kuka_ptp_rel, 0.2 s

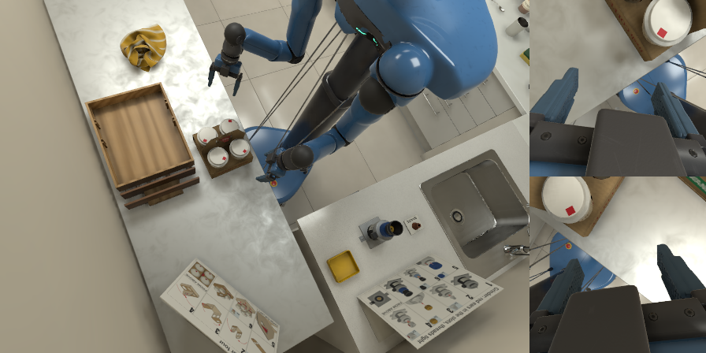R joints 6 -15 141 19 -111 -43, 358 -175 1063, 27 28 -92, 72 -69 0, 94. L joints 11 -17 143 20 -111 -45, 348 194 1063, 28 -27 -92, -70 -72 0, 94. Torso joints 807. Base. Camera 700 431 2145, -29 -18 -94, -88 43 19

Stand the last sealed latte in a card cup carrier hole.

END
